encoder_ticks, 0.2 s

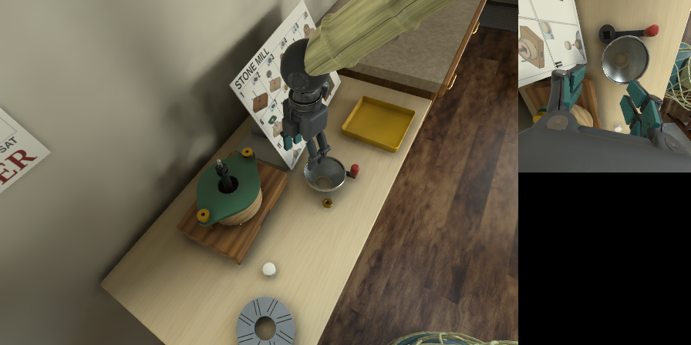R joints 148 5 8 103 -13 -46 120, 737 -189 143, 0 -1 -100, -96 28 0, 72. Torso joints 576. Camera 525 183 675, 41 -41 -82, -80 -58 -12
3731,2106,2143,3224,1904,1522,3410,72,576

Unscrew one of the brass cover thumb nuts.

3715,2049,2119,3150,1986,1479,3562,37,575
